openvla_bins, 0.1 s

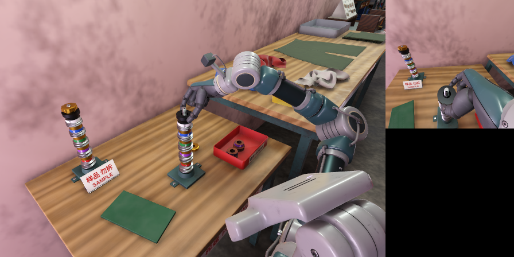R -20 -46 710, -51 81 29, -40 -52 76, 29, tips 15 16 124, 14 75 125, 7 45 63, -10 43 56, -22 42 51. Camera 619, -1 -83 -56

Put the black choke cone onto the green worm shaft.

128 128 128 128 128 128 40 128 122 129 127 135 129 128 128 128 128 128 128 128 128 128
